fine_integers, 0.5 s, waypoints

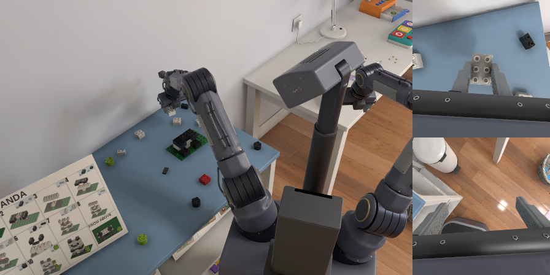R 509 -82 219, 36 13 -92, 33 -95 -1, 110. L 486 626 87, 28 30 -91, 74 -67 0, 30. Base. Camera -766 27 1193, 69 24 -68, 30 -95 -3
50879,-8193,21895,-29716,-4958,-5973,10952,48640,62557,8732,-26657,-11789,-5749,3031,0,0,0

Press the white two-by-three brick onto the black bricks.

50901,-8227,21893,-29700,-4955,-5986,10952,38486,53109,10736,-24815,-14625,-5211,36,-9,29,-10
